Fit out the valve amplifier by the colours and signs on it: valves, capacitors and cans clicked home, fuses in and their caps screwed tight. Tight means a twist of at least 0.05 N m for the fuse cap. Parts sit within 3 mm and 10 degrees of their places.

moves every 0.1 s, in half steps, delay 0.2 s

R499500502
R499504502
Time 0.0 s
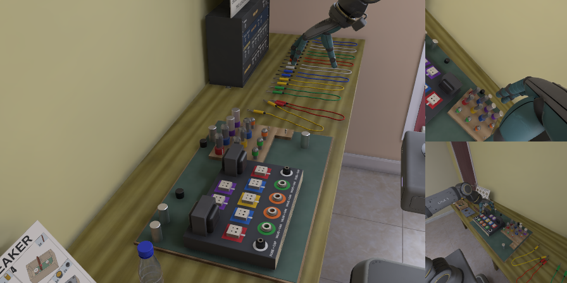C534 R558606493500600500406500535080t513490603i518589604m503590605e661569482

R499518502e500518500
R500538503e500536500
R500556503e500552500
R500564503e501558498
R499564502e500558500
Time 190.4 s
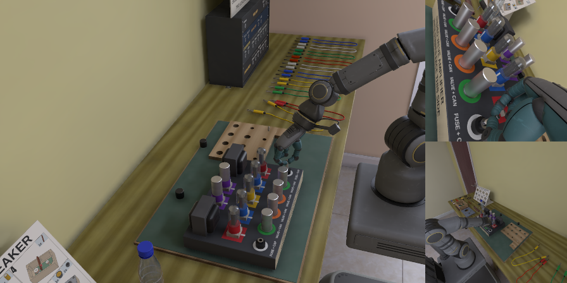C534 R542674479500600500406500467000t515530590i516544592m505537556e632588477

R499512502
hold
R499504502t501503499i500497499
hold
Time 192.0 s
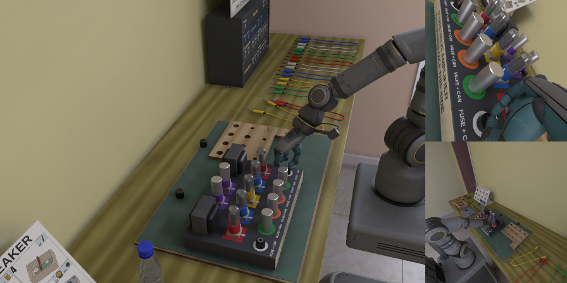C534 R542677479500600500406500467000t515530591i516544592m505537556e630588478

Rt499500500i500499500
Rt500499500i500501500
Rt500498500i500502500
Rt501497500i500503500
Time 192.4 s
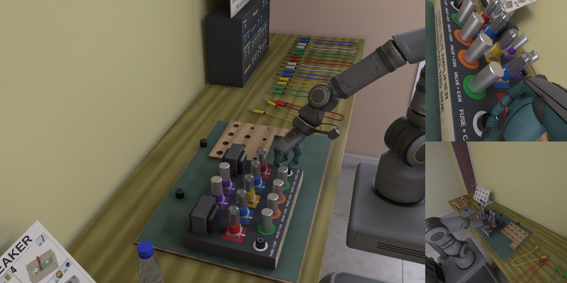C534 R542678479500600500406500467000t515530591i516544592m505537556e630588478

Rt501497500i500503500
Rt500495500i499508500m500500502
Rt499497500m500499504
Rt499499500m500500505
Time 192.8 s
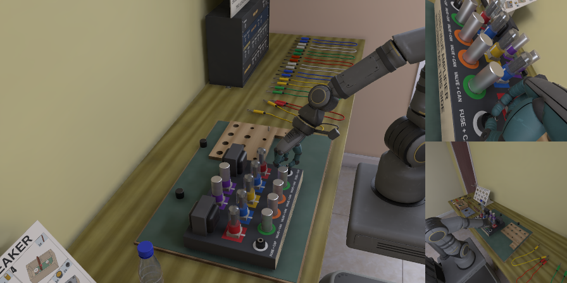C534 R542678479500600500406500467002t515527591i516547592m505537556e630588478

Ri499502499m500500504
R499496502m500500503
R499490502
R499478502
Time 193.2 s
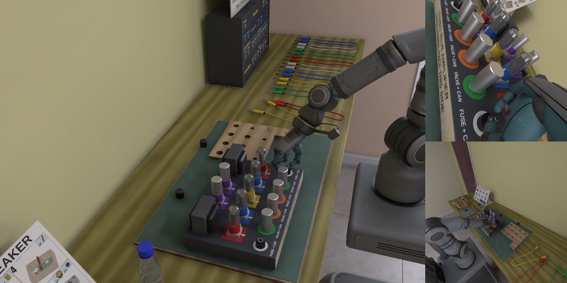C534 R542678479500600500406500467008t515525591i515554592m505537561e630588478

R499464502
R499462502
hold
hold
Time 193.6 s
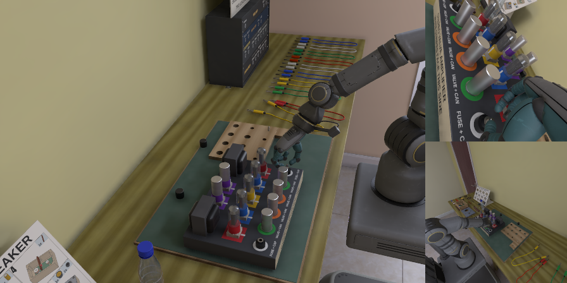C534 R542674479500600500406500467008t515525591i515554591m505536562e632588477

hold
hold
hold
R504496517
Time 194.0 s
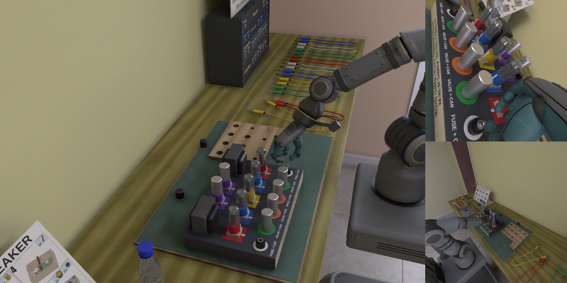C534 R542672479500600500406500467008t515525591i515554591m505536562e633588477

R508494538500502500500
R515492570500504500500
R518494598500506500500
R520498620500508500500
R520500633500510500500
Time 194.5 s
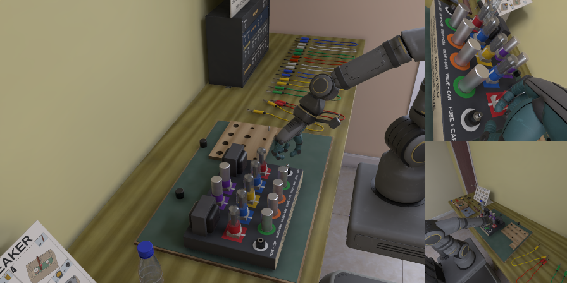C534 R543671485500600500405500468008t515525591i515554591m505536562e634589477

R514504639500510500500
R506508640500510500500
R495512641501510498500
R483512642503510500500
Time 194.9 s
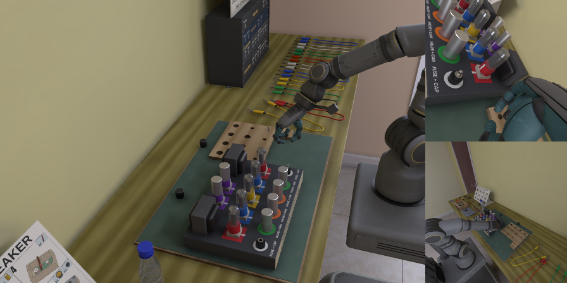C534 R546671503500600499404500472008t515525591i515554591m505536562e630588478

R473514642504510501500
R463522638504510501500
R460536630502508501500
R460548617500508500500
